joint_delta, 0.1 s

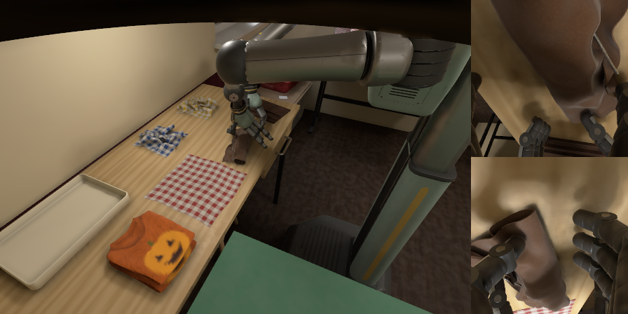R joints 89 20 -121 82 -51 21 -31, 511 -72 812, -22 25 -94, -97 -11 20, 45, tips 0 -33 145, 23 30 147, 0 30 147, -23 31 147. L joints 84 18 -113 85 -55 10 -33, 501 13 814, -14 -25 -96, 97 -21 -9, 126, tips 0 76 145, 23 -103 129, 0 -73 147, -23 -103 129. Torso joints 765. Base. Camera 173 842 1446, 32 -70 -64, -91 -42 1

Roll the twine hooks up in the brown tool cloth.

R496499499499502497499499t500499500i500500500m500500500r500499500 L496502498500503496498500t500501500i500500500m500500501r500500500
